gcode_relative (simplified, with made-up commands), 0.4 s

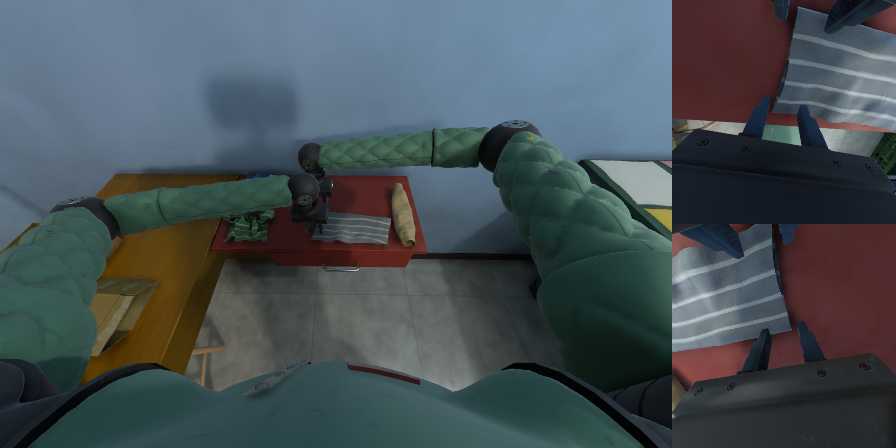R 705 64 808, -9 -4 -99, 12 99 -6, 37. L 603 76 806, 7 -6 -100, -12 -99 5, 39. Base. Head 0 52. Camera 140 2 1434, 61 0 -79, 0 -100 0

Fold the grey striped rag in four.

T1 G91 G1 X0.0 Y-0.3 Z-10.5
T2 G91 G1 X0.0 Y-1.3 Z-10.4
